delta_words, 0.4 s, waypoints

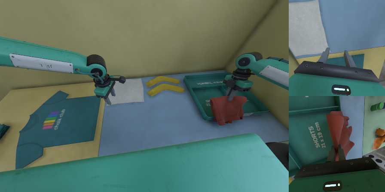R 491 449 336, 4 94 -33, 12 -33 -94, 10. L -186 433 320, 0 100 0, -21 0 -98, 49. Base. Head -8 52. Camera 586, 0 79 61, 100 0 0

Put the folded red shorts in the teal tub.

R left 10 down 65 away 88 tipaway 1 close 4 L right 0 B500500500
